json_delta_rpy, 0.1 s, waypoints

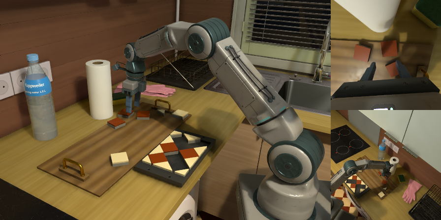R 570 -385 62, 9 -2 -100, -26 -97 -1, 58. Base. Camera 320 667 559, 10 -90 -43, -99 -12 2

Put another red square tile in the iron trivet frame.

{"arm": {"position": {"x": 28.0, "y": -18.7, "z": -6.5}, "rotation": {"roll": -0.5, "pitch": -1.0, "yaw": 0.7}}, "base": {"forward": 0.2, "left": 0.0, "turn_left": 0.0}}
